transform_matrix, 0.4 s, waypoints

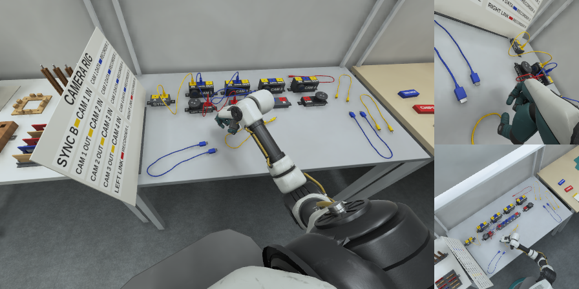R 513 -333 824, 2 -3 -100, 93 36 0, 8, tips 17 30 106, 18 63 108, 7 43 74, -10 40 66, -21 39 60. Base. Head -29 50. Camera 88 -41 1403, 52 -31 -80, -48 -88 3
matrix: -0.364 0.931 0.016 0.513 0.931 0.364 -0.030 -0.333 -0.034 0.004 -0.999 0.824; gripper: 0.008; thumb: 0.017 0.030 0.106; index: 0.018 0.063 0.108; middle: 0.007 0.043 0.074; ring: -0.010 0.040 0.066; little: -0.021 0.039 0.060
base: 0.000 0.000 0.000
head: -0.499 0.867

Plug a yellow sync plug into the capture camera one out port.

matrix: -0.182 0.983 -0.038 0.390 0.961 0.169 -0.218 -0.379 -0.208 -0.076 -0.975 0.853; gripper: 0.012; thumb: 0.017 0.027 0.106; index: 0.018 0.066 0.107; middle: 0.007 0.043 0.075; ring: -0.010 0.041 0.066
